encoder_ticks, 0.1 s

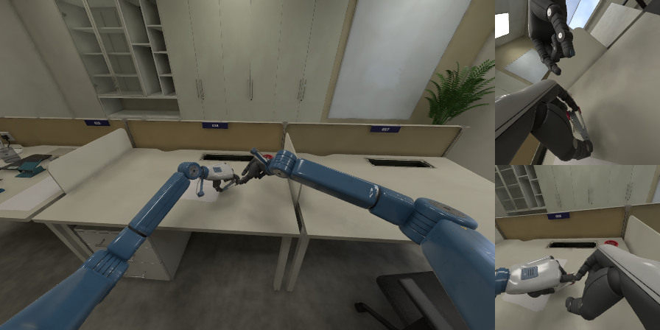R joints 70 32 -74 103 -137 54 -85, 811 70 164, 7 65 -76, 99 -10 1, 28, tips 21 32 177, 22 100 178, 9 61 106, -14 57 94, -30 55 85. L joints 39 29 -29 89 64 -57 -47, 880 159 48, 43 -12 -90, -38 87 -30, 55, tips 21 -14 176, 21 -116 178, 10 -64 89, -14 -60 80, -31 -60 72. Torso joints 270. Camera 148 6 655, 84 5 -53, 6 -100 0
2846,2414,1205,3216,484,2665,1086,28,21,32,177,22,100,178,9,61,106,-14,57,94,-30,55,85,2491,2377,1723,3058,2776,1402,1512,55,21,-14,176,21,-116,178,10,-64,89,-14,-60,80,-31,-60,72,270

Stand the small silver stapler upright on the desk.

2846,2414,1205,3217,484,2665,1086,28,21,32,177,22,101,178,9,62,105,-14,57,94,-30,55,85,2492,2389,1705,3065,2796,1409,1411,39,22,-28,176,22,-102,177,9,-64,89,-14,-60,80,-31,-60,72,270
